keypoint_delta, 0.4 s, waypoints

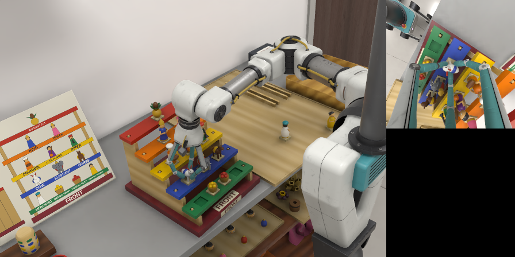R -98 887 1023, -11 99 10, -73 -15 67, 18, tips 0 -14 198, 14 8 199, -14 8 199. Base. Camera 1028, -5 57 82, 100 9 0

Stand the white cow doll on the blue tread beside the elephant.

R500502500489498510510502490t500501500i493498498m507498498 B500500500
